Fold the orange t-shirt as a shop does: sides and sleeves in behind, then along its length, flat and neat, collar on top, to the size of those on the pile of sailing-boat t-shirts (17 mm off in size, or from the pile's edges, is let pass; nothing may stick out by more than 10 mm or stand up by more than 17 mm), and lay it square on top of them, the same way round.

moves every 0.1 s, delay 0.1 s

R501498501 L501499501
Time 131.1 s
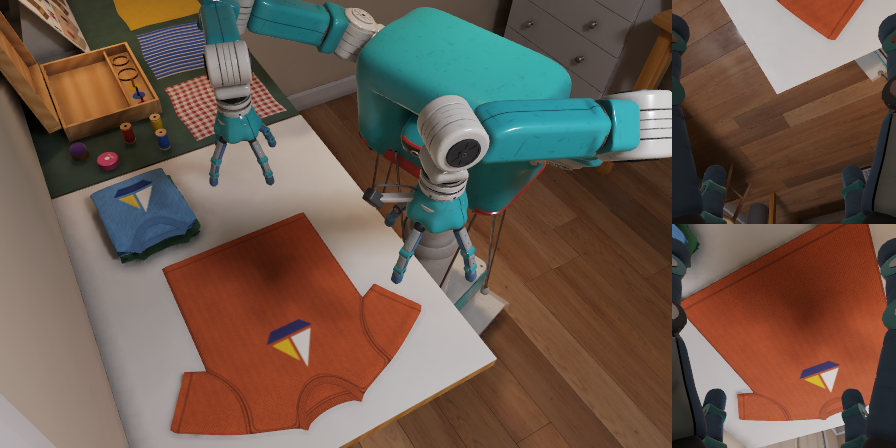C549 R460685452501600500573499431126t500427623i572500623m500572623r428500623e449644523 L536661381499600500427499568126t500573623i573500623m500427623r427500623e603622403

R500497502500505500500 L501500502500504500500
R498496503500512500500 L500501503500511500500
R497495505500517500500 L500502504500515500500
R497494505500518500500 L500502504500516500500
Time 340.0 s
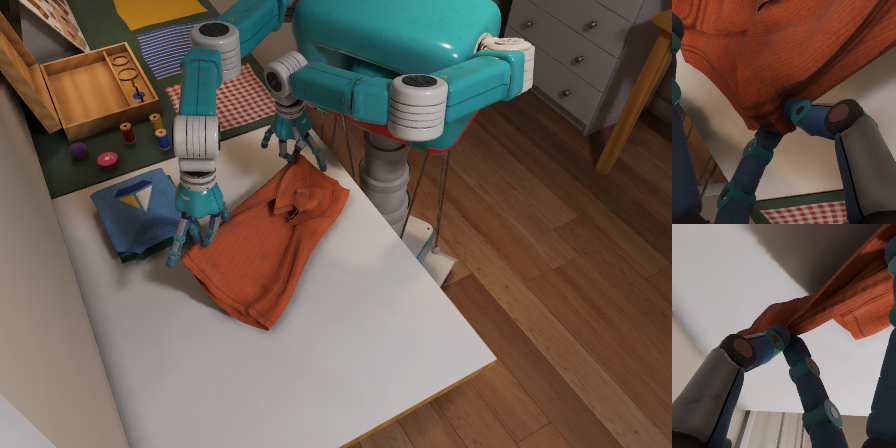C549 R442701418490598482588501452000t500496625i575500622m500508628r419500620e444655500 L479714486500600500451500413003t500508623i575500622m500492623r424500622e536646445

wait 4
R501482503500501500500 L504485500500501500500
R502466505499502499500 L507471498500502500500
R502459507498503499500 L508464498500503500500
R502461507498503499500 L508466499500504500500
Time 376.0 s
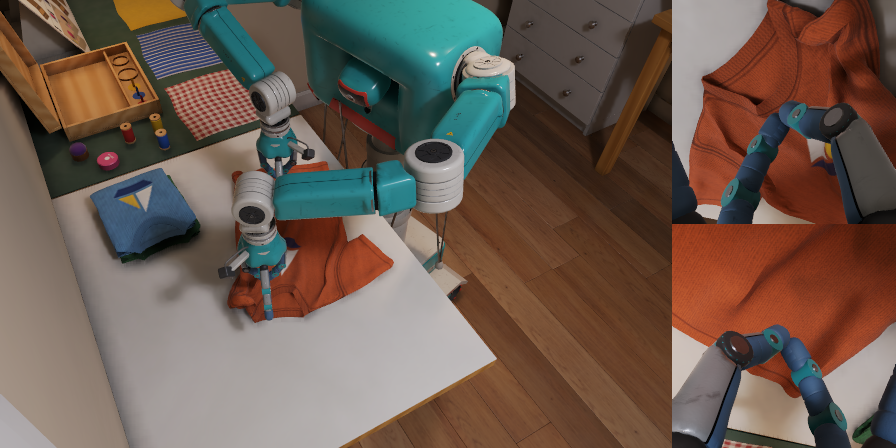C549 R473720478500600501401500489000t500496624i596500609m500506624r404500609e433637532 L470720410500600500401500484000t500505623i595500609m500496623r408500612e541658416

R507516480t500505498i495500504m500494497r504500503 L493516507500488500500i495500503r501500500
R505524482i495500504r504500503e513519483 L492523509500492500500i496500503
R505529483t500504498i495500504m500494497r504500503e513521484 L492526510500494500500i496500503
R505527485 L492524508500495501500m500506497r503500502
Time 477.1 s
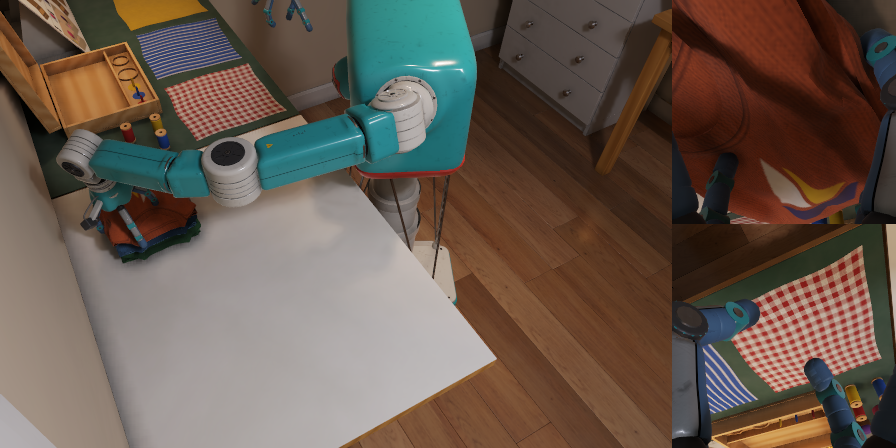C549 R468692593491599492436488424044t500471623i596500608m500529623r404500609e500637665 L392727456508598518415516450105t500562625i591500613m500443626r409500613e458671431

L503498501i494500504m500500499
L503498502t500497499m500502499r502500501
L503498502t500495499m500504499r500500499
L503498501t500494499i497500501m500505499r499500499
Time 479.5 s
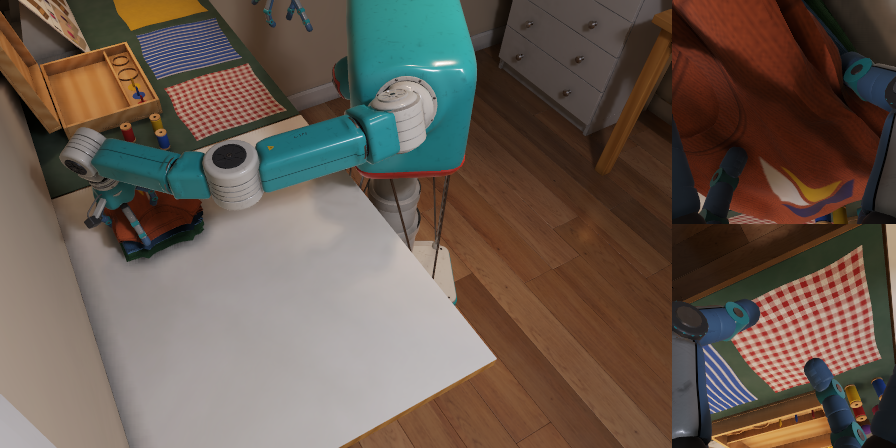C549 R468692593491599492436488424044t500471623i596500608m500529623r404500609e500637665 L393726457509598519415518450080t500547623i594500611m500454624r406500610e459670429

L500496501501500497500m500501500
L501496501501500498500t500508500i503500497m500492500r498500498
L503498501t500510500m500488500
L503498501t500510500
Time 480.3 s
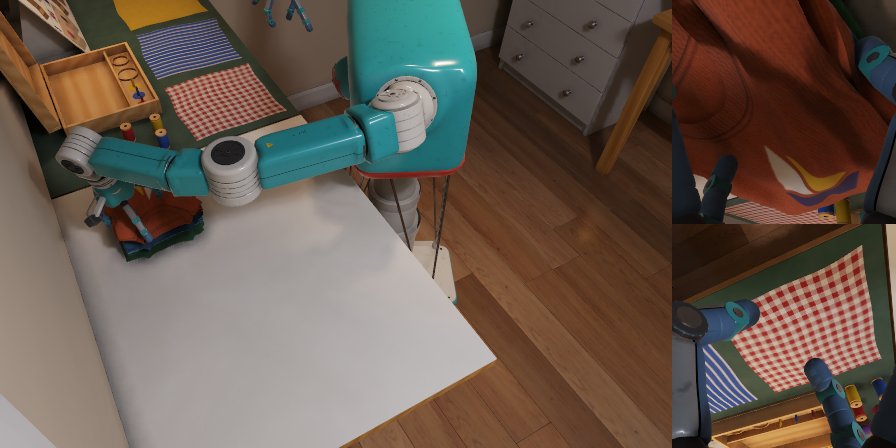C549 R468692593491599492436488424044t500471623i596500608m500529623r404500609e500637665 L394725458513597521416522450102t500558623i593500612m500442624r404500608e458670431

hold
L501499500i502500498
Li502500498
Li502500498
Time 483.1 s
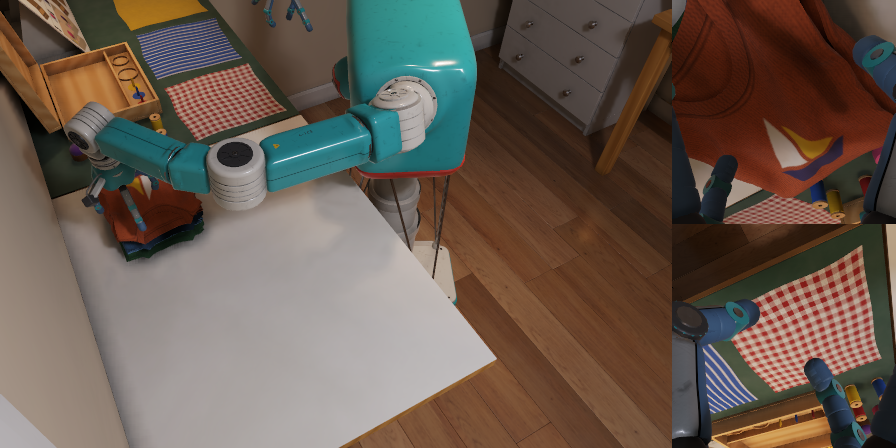C549 R468692593491599492436488424044t500471623i596500608m500529623r404500609e500637665 L394715457499599514414506449103t500558623i592500612m500442624r404500608e462664423

L501499501
Li502500498
Li502500498
L501499501i502500498
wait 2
Li504500497
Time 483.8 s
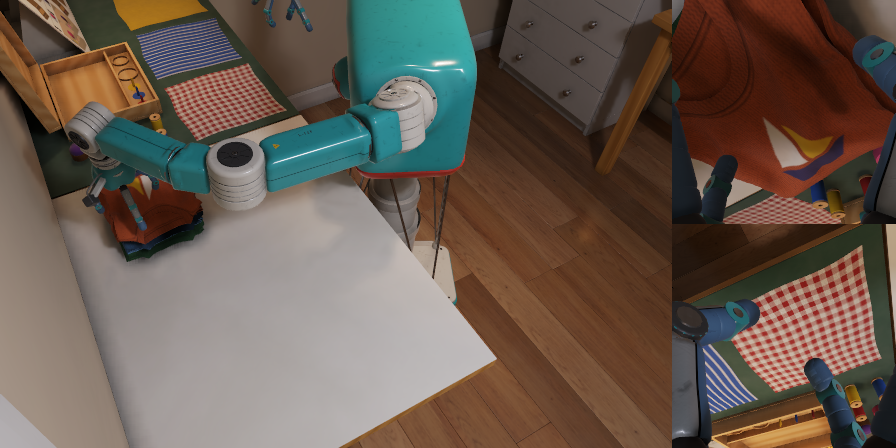C549 R468692593491599492436488424044t500471623i596500608m500529623r404500609e500637665 L394715457499599514414506449103t500558623i590500614m500442624r404500608e462664423

hold
L501497497498498502500
L502493490497494504500i503500497
L502490485496492506500i503500497
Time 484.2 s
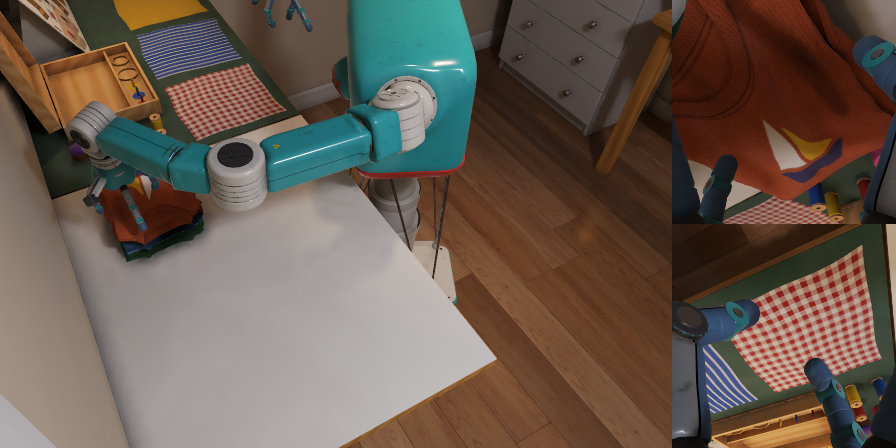C549 R468692593491599492436488424044t500471623i596500608m500529623r404500609e500637665 L394715456497599512415504447103t500558623i593500611m500442624r404500608e462664422

L502490484496491507500i503500497
L502490485496490507500i502500498
L502490484495490507500
L502490484495491507500
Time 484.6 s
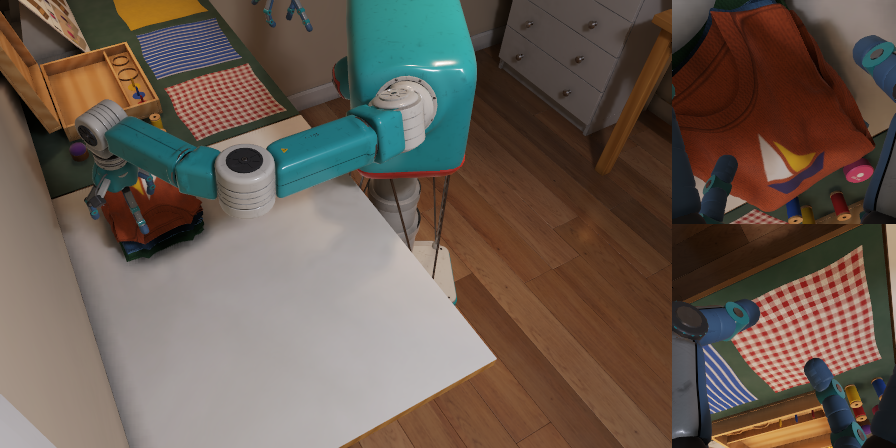C549 R468692593491599492436488424044t500471623i596500608m500529623r404500609e500637665 L394711449486599505424492436103t500558623i593500612m500442624r404500608e466661416

L502490485496491506500i502500498
L502490485496491506500i504500496
L502490485496491507500
L501492488496493505500
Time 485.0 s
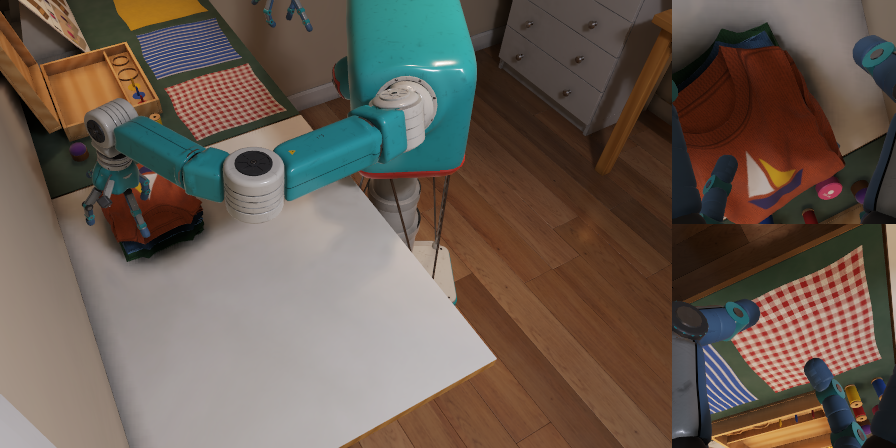C549 R468692593491599492436488424044t500471623i596500608m500529623r404500609e500637665 L395707442476597495435480427103t500558623i591500613m500442624r404500608e470658411

L501495495498496502500
L501498499
hold
hold
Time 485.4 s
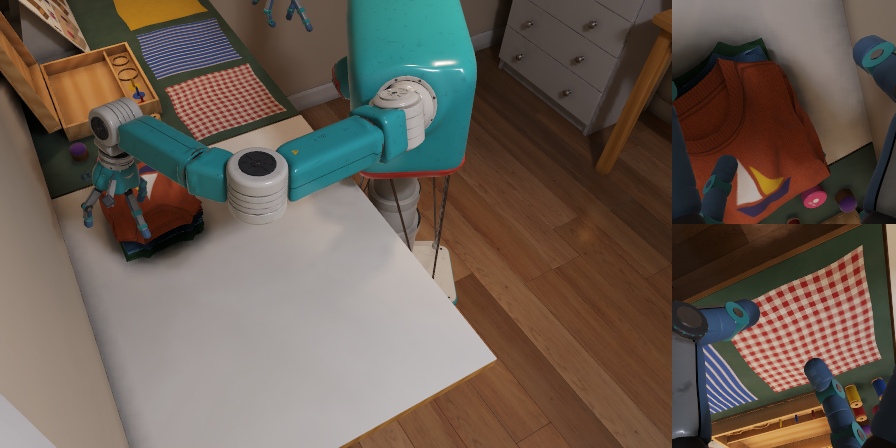C549 R468692593491599492436488424044t500471623i596500608m500529623r404500609e500637665 L395706440473596492439477424103t500558623i592500612m500442624r404500608e472657409

hold
L513499507500500499500
L525499513500499498500
L530498516500499498500
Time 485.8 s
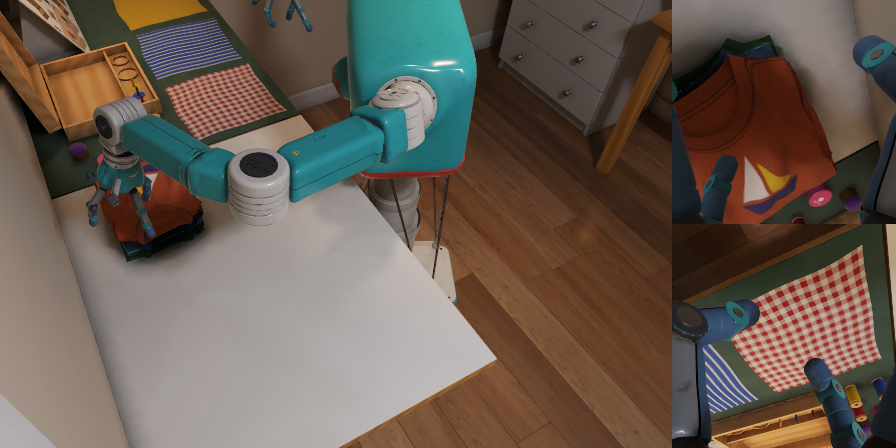C549 R468692593491599492436488424044t500471623i596500608m500529623r404500609e500637665 L397706441474596492439477424103t500558623i592500612m500442624r404500608e472656408

L531498516500499498500
L530498516501498497500
L530498516501498497500
L530498516500499497500
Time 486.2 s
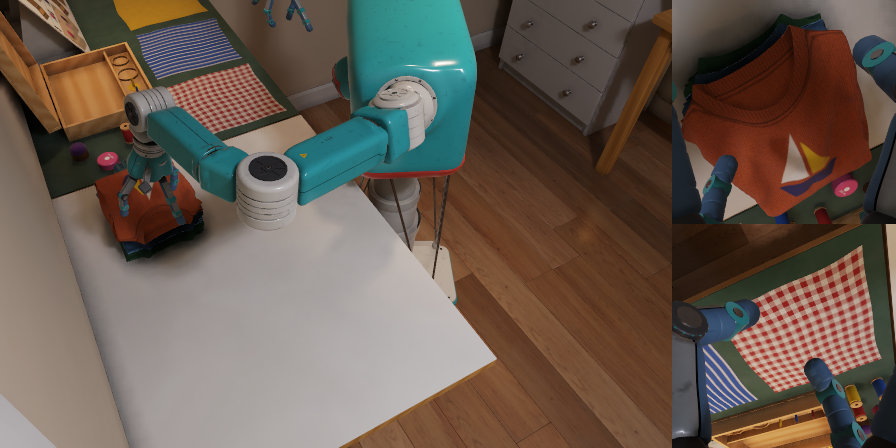C549 R468692593491599492436488424044t500471623i596500608m500529623r404500609e500637665 L411706449478597492440480422103t500558623i592500612m500442624r404500608e476655405

L529499516500499497500
L529499515e504493498
L530499516501499498500e504493498
L530498516501498497500
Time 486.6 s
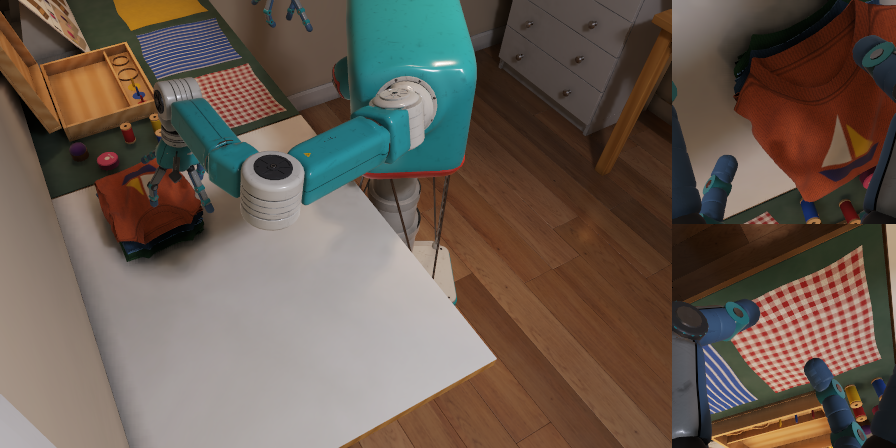C549 R468692593491599492436488424044t500471623i596500608m500529623r404500609e500638665 L424706456481598492441482421103t500558623i592500612m500442624r404500608e478653403

L527498514
L517499509500499498500
hold
hold
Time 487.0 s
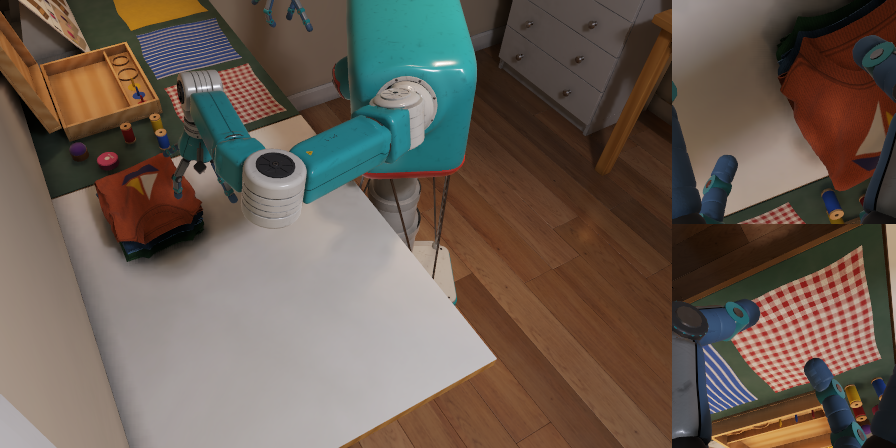C549 R468692593491599492436488424044t500471623i596500608m500529623r404500609e500637665 L433706461484598492442484420103t500558623i592500612m500442624r404500608e478652403

hold
hold
hold
L503506511500498498500
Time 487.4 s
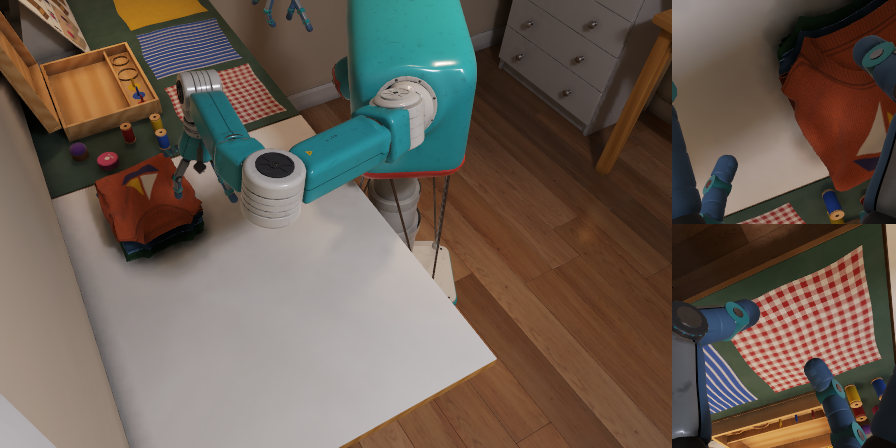C549 R468692593491599492436488424044t500471623i596500608m500529623r404500609e500638665 L433706461485598492442484420103t500558623i592500612m500442624r404500608e478652403

L506514523499495495500
L506518528498494494500
L506517527499494494500
L507517526499494494500
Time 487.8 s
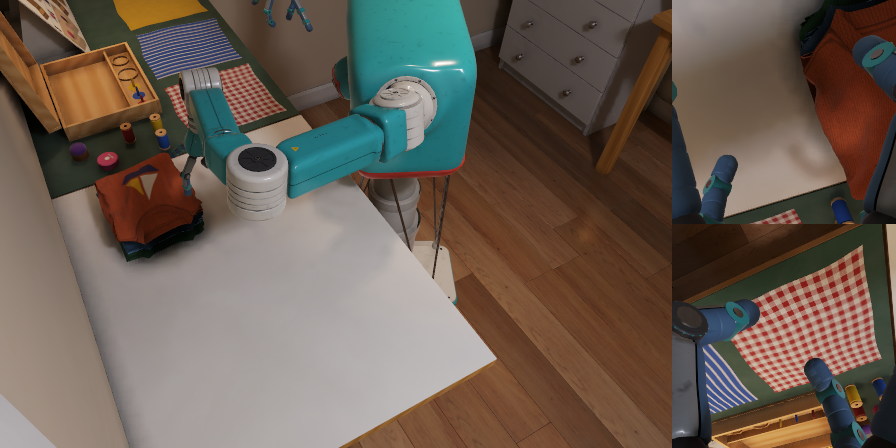C549 R468692593491599492436488424044t500471623i596500608m500529623r404500609e500638665 L435713470492599489447487417103t500558623i592500612m500442624r404500608e472655409

L507518526499495494500
L506518527499495494500
L505517525499495494500
L504517515499496496500
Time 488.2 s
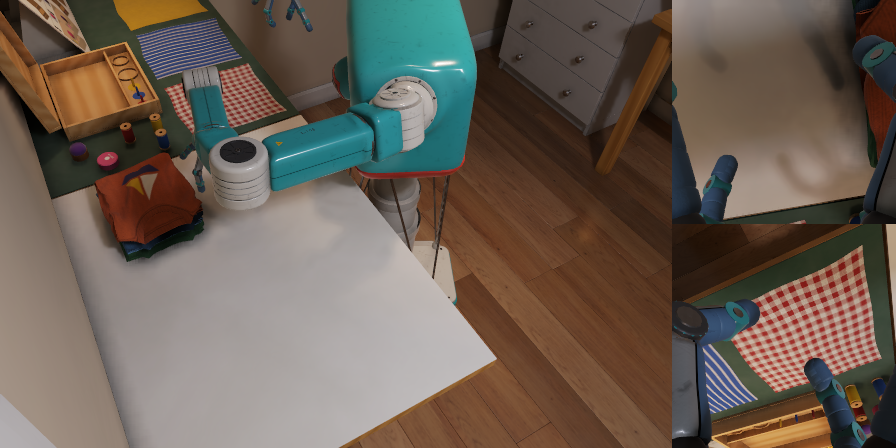C549 R468692593491599492436488424044t500471623i596500608m500529623r404500609e500637665 L438721481503599487453490413103t500558623i592500612m500442624r404500608e464660420

L502517505
L500518500
L499518499
L500517500
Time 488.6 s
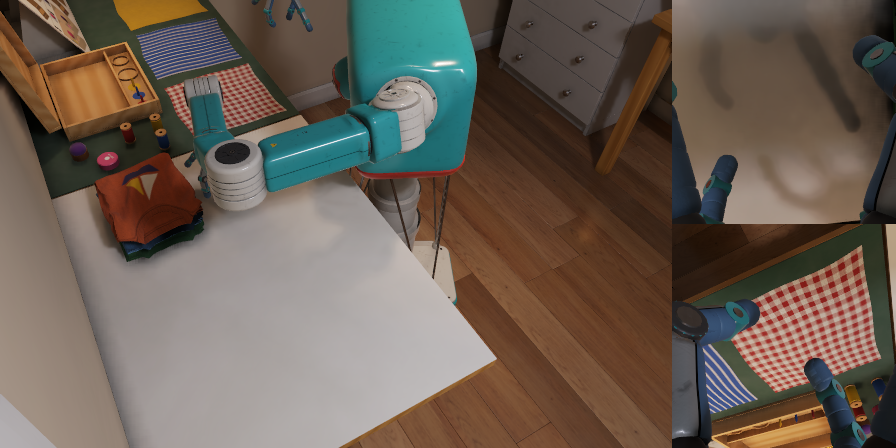C549 R468692593491599492436488424044t500471623i596500608m500529623r404500609e500637665 L438728484505599487455490411103t500558623i592500612m500442624r404500608e461665424

L500516499
L498510498
L496503497
L495499497
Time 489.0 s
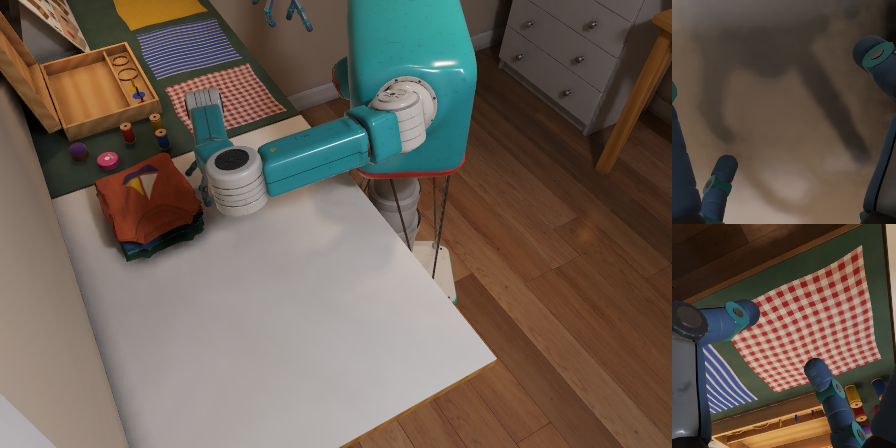C549 R468692593491599492436488424044t500471623i596500608m500529623r404500609e500638665 L438735483505599487455491411103t500558623i592500612m500442624r404500608e461669424

L494499497
L495499498
L497499498
L498498498
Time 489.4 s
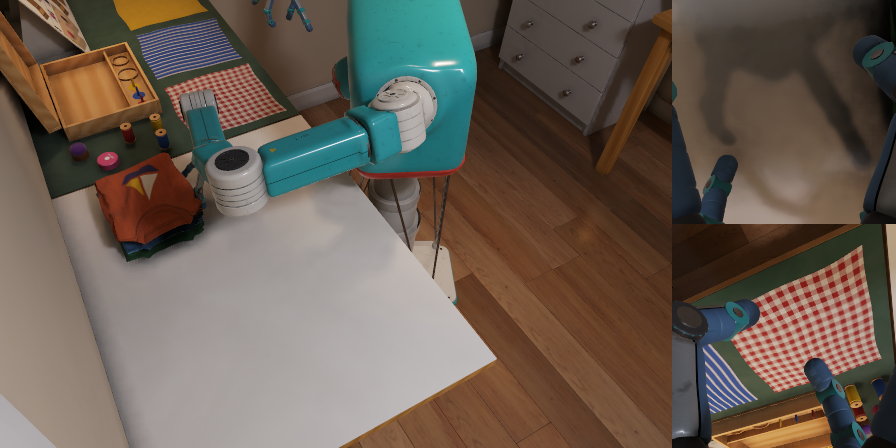C549 R468692593491599492436488424044t500471623i596500608m500529623r404500609e500638665 L435735482505599487454491411103t500558623i592500612m500442624r404500608e461669424

L498498498
L498499499
L498499499
L498499498
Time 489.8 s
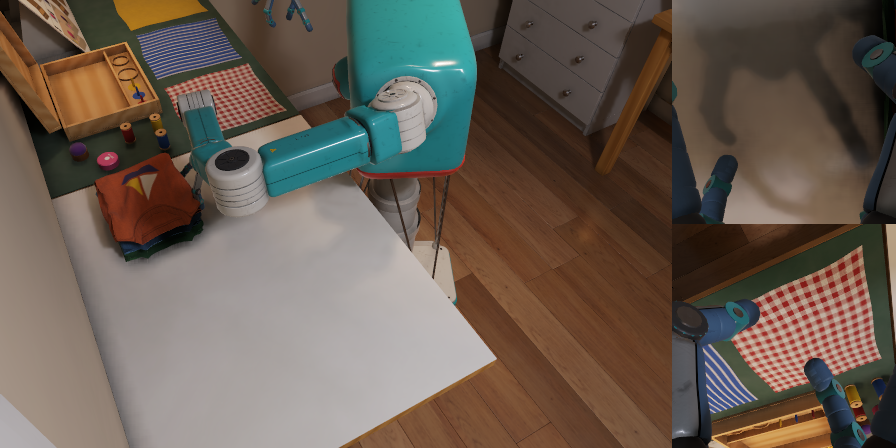C549 R468692593491599492436488424044t500471623i596500608m500529623r404500609e500638665 L434735481505599487455491411103t500558623i592500612m500442624r404500608e461669424

L497498498
L497498498
L498499499
L499499499
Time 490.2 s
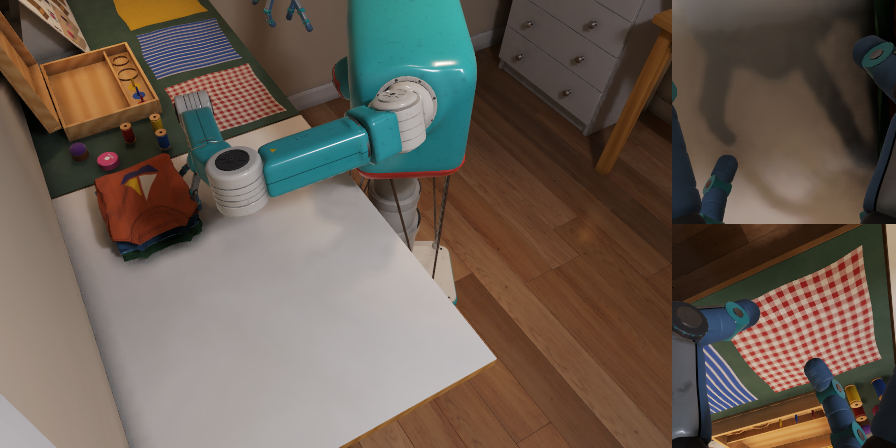C549 R468692593491599492436488424044t500471623i596500608m500529623r404500609e500638665 L433735480505599487454491411103t500558623i592500612m500442624r404500608e461669424

hold
hold
hold
hold
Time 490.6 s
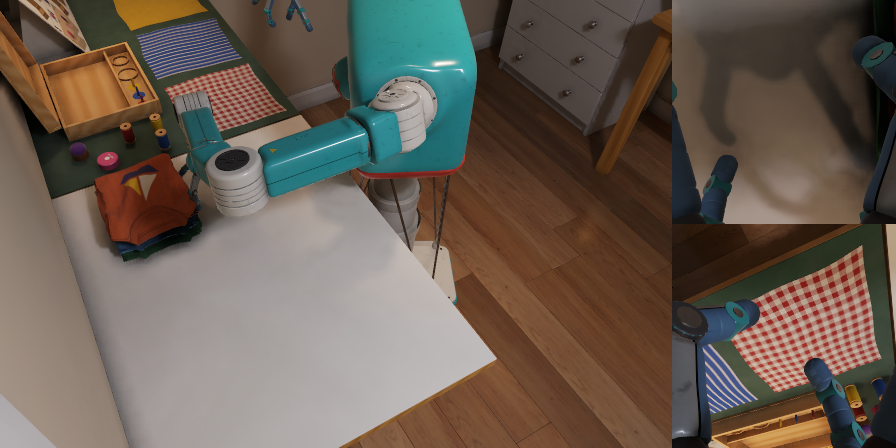C549 R468692593491599492436488424044t500471623i596500608m500529623r404500609e500638665 L432735480505599487454490411103t500558623i592500612m500442624r404500608e461669424

L500498499
hold
hold
hold
L505498502
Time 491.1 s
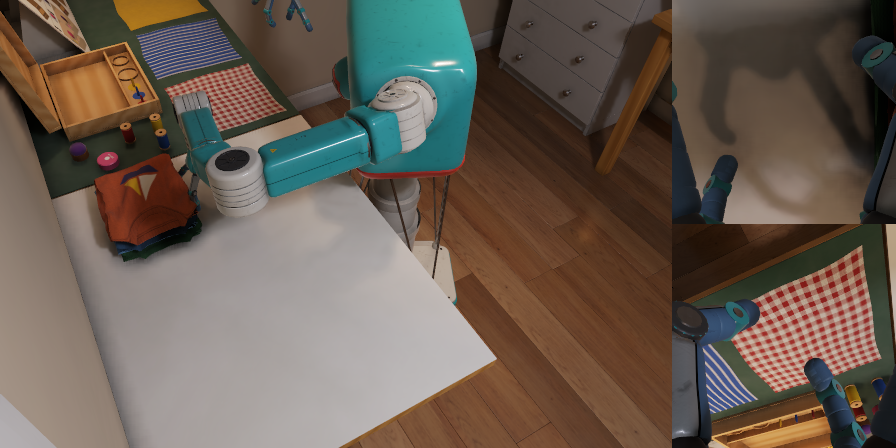C549 R468692593491599492436488424044t500471623i596500608m500529623r404500609e500638665 L432735480505599487454491411103t500558623i592500612m500442624r404500608e461669424

L509498504
L510497505
L509495505
L507485504
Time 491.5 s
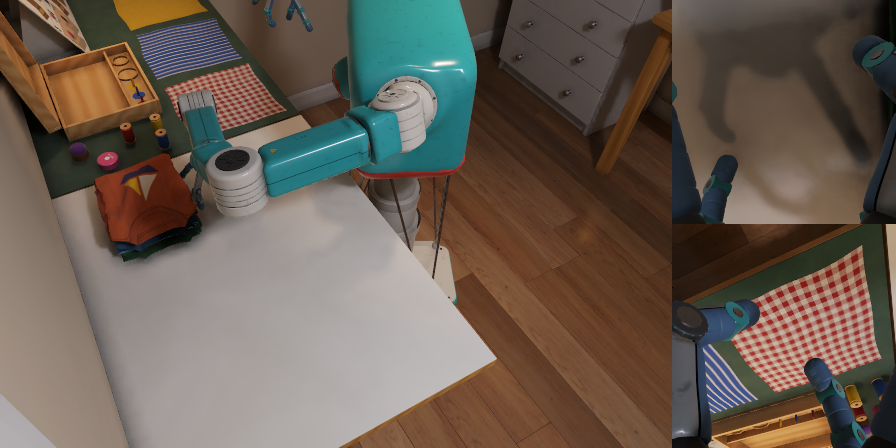C549 R468692593491599492436488424044t500471623i596500608m500529623r404500609e500638665 L435735481505599487454490412103t500558623i592500612m500442624r404500608e461669424

L504474502
L503468501
L502469498500501501500
L499473488501503503500
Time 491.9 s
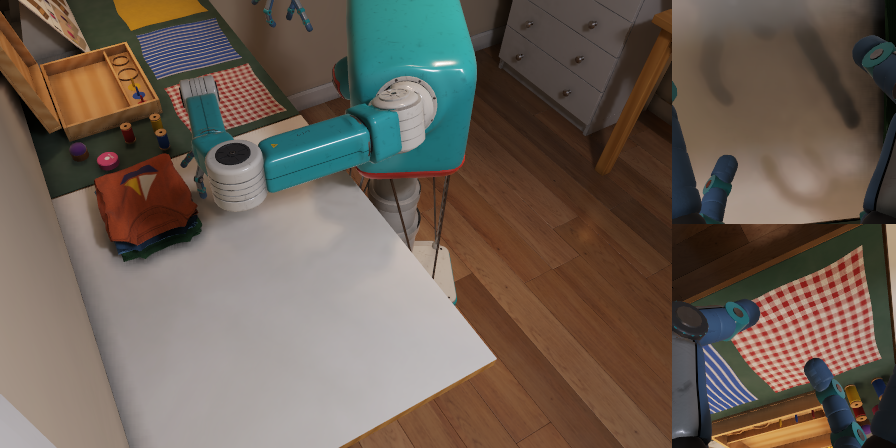C549 R468692593491599492436488424044t500471623i596500608m500529623r404500609e500637665 L437726483505599487454491411103t500558623i592500612m500442624r404500608e461664424

L495479478501505505500
L494481473501505506500
L493481472501505506500e518485477
L493481472501506506500
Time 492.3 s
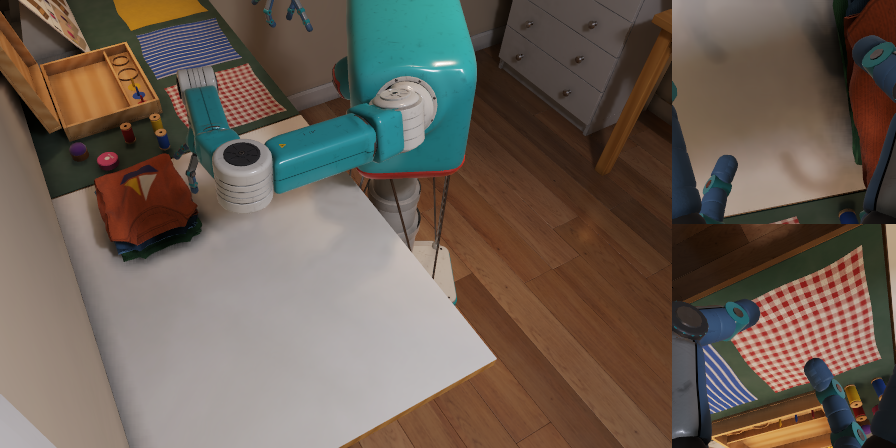C549 R468692593491599492436488424044t500471623i596500608m500529623r404500609e500638665 L435716475498599488450489414103t500558623i592500612m500442624r404500608e466659416

L494482472501506506500
L494483472501506506500
L494483474501506506500
L496488484
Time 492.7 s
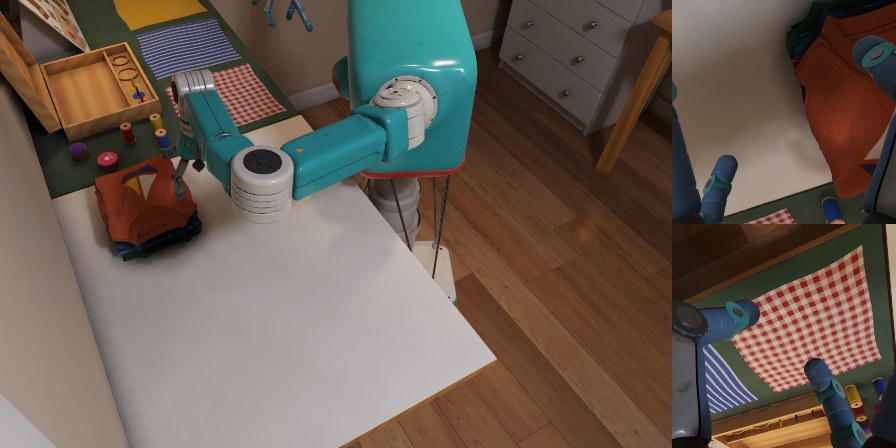C549 R468692593491599492436488424044t500471623i596500608m500529623r404500609e500637665 L432710464489599490445486418103t500558623i592500612m500442624r404500608e475654406

hold
hold
hold
L491499502501499496500
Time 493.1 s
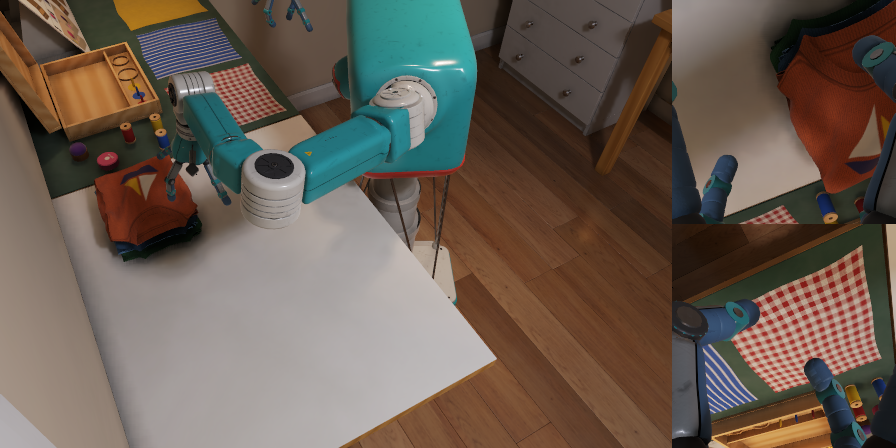C549 R468692593491599492436488424044t500471623i596500608m500529623r404500609e500637665 L430706459485598492442484420103t500558623i592500612m500442624r404500608e478652403

L481500504502498492500
L476501506502498491500
L476500506501498491500
L477500505501498491500
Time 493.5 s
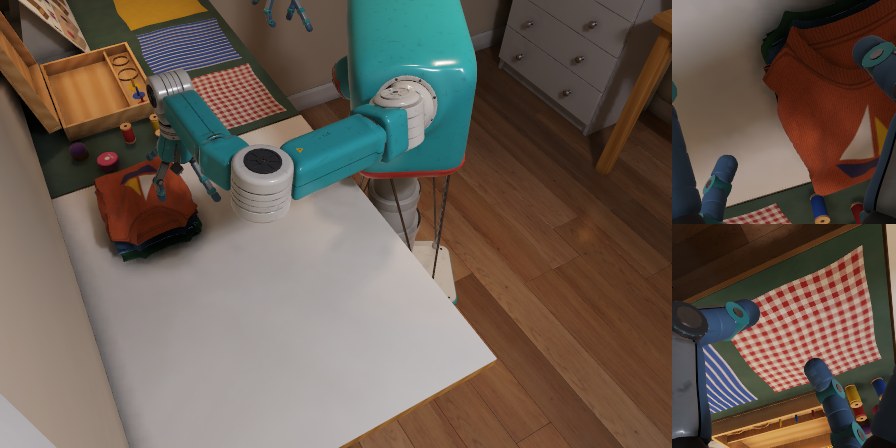C549 R468692593491599492436488424044t500471623i596500608m500529623r404500609e500637665 L423707460494600493442491419103t500558623i592500612m500442624r404500608e473654409

L477500505501498491500
L476501505501498490500
L476500505501498491500
L477500505501497491500
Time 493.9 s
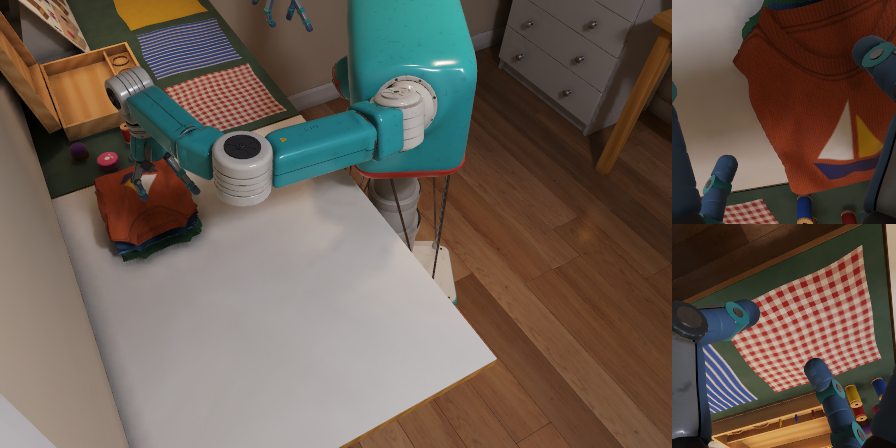C549 R468692593491599492436488424044t500471623i596500608m500529623r404500609e500637665 L414707462507600495444500417103t500558623i592500612m500442624r404500608e464656420

L477500505502497491500
L478501505501498491500
L479501505501498492500
L487500503501498495500
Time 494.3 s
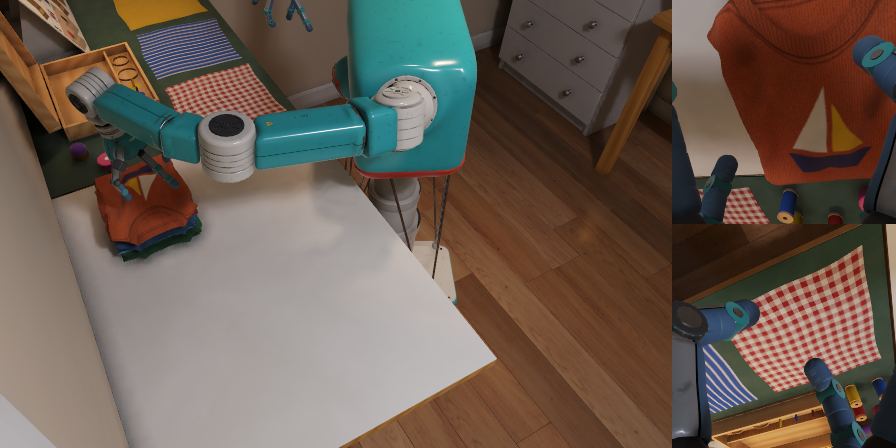C549 R468692593491599492436488424044t500471623i596500608m500529623r404500609e500637665 L403708465523597498448511415103t500558623i592500612m500442624r404500608e456659436

L495498500
hold
hold
L502510499
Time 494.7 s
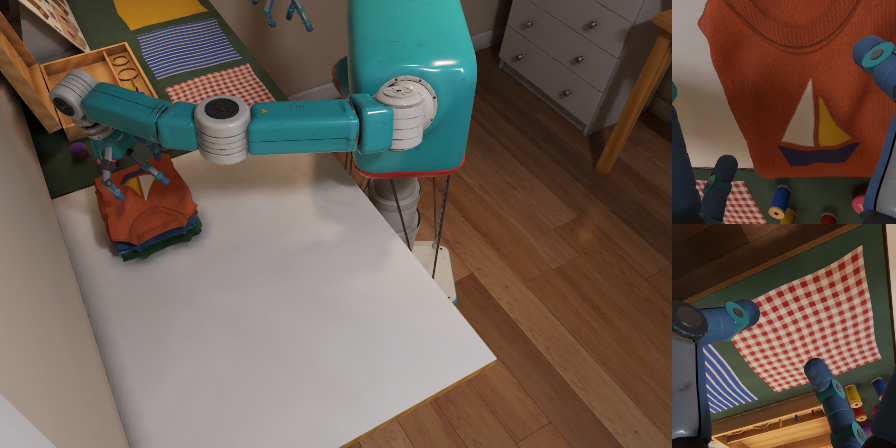C549 R468692593491599492436488424044t500471623i596500608m500529623r404500609e500637665 L400708466528596499450514415103t500558623i592500612m500442624r404500608e454659446

L503521498
L503525497
L503523497
L503516499
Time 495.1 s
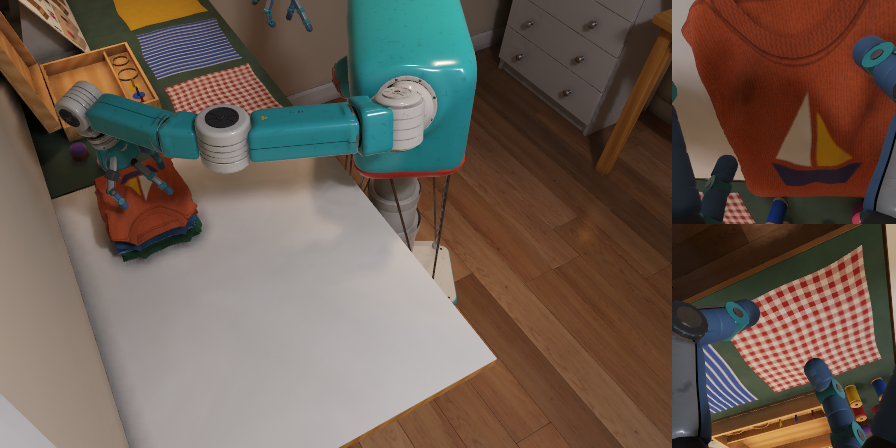C549 R468692593491599492436488424044t500471623i596500608m500529623r404500609e500637665 L400715465528596499450514415103t500558623i592500612m500442624r404500608e454663443

L501508499
L501504500
L501504501
L501504500
